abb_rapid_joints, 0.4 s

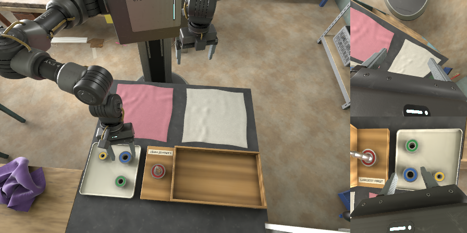R joints 104 29 -105 98 -70 -15 -21, 641 -213 52, 47 0 -88, -2 -100 0, 62. L joints 131 19 -95 127 -71 35 -158, 373 105 192, 0 0 -100, 0 100 0, 110. Torso joints 583. Camera 859 -79 718, -44 11 -89, 21 98 1
T_ROB_R: MoveAbsJ [104.0,29.1,-105.0,98.4,-70.3,-15.1,-20.7], vmax, fine, tool0;
T_ROB_R: g_MoveTo 61.9;
T_ROB_L: MoveAbsJ [130.7,18.5,-95.4,126.6,-71.3,35.2,-157.7], vmax, fine, tool0;
T_ROB_L: g_MoveTo 110.0;
Set_torso [582.8];

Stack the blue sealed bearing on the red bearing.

T_ROB_R: MoveAbsJ [101.9,28.9,-107.1,98.0,-67.3,-17.3,-21.1], vmax, fine, tool0;
T_ROB_L: MoveAbsJ [130.6,18.5,-95.4,126.7,-71.3,35.1,-157.6], vmax, fine, tool0;
